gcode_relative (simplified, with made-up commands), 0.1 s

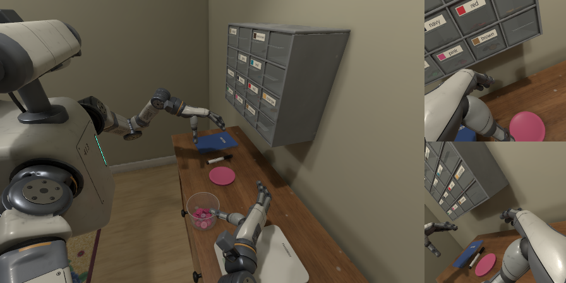R 437 -113 169, -9 98 -19, 96 13 25, 96, tips 15 -28 114, 21 121 115, 4 122 115, -13 123 112, -28 116 93. L 442 178 199, 33 -30 -89, -94 -2 -34, 96, tips 15 12 123, 21 -106 124, 4 -106 125, -13 -107 122, -28 -104 102. Camera 272 -451 592, 23 80 -55, 96 -28 0

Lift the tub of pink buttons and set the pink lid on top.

T1 G91 G1 X-5.4 Y-0.7 Z-10.0 A-1.7 B0.7 C2.2 S96.0
T2 G91 G1 X1.9 Y-4.0 Z-16.6 A2.8 B2.4 C-1.7 S96.0
